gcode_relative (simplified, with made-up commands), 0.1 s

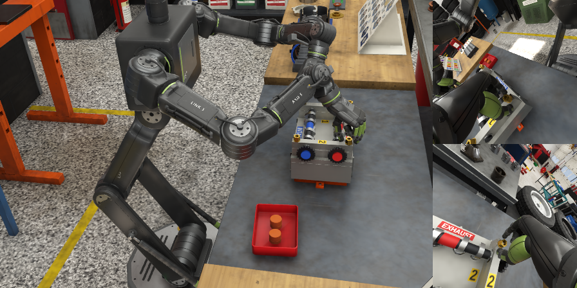R 599 -106 167, -2 -1 -100, 99 -13 -2, 15, tips 15 26 124, 15 68 126, 6 43 73, -10 40 66, -22 39 60. L 450 110 166, 0 0 -100, 33 94 0, 15, tips 15 -26 125, 15 -68 125, 6 -44 74, -10 -40 66, -22 -39 59. Base. Camera 559 -1371 1026, -23 79 -57, 97 22 -7

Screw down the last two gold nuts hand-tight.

T1 G91 G1 X0.3 Y-0.7 Z0.5 A0.0 B0.2 C11.4 S14.4
T2 G91 G1 X-0.6 Y0.1 Z1.0 A0.1 B0.1 C10.8 S14.3
